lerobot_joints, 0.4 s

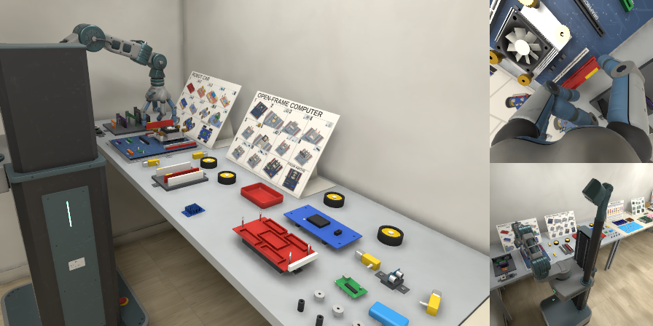R joints 3 83 50 67 1 63 -87, 255 -507 81, -1 -1 -100, 100 1 -1, 0, tips 0 8 145, 73 0 161, 0 -22 98, -73 0 161. Torso joints 586. Base. Camera -1248 165 558, 73 -57 -39, -60 -80 5
{"j1.pos": 3.5, "j2.pos": 82.9, "j3.pos": 49.8, "j4.pos": 67.0, "j5.pos": 0.8, "j6.pos": 62.6, "j7.pos": -87.3, "grip.pos": 0, "thumb_x.pos": 0.0, "thumb_y.pos": 7.8, "thumb_z.pos": 145.5, "index_x.pos": 73.2, "index_y.pos": 0.0, "index_z.pos": 160.6, "middle_x.pos": 0.0, "middle_y.pos": -21.9, "middle_z.pos": 98.3, "ring_x.pos": -73.4, "ring_y.pos": 0.0, "ring_z.pos": 160.6, "t1.pos": 586.0, "forward.pos": 0.0, "left.pos": 0.0, "turn_left.pos": 0.0}

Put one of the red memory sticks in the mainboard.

{"j1.pos": 3.3, "j2.pos": 83.0, "j3.pos": 50.8, "j4.pos": 67.4, "j5.pos": 0.7, "j6.pos": 61.3, "j7.pos": -87.2, "grip.pos": 0, "thumb_x.pos": 0.0, "thumb_y.pos": 10.3, "thumb_z.pos": 143.9, "index_x.pos": 54.7, "index_y.pos": 0.0, "index_z.pos": 162.0, "middle_x.pos": 0.0, "middle_y.pos": -23.9, "middle_z.pos": 98.8, "ring_x.pos": -54.2, "ring_y.pos": 0.0, "ring_z.pos": 161.7, "t1.pos": 586.0, "forward.pos": 0.2, "left.pos": 0.0, "turn_left.pos": 0.0}
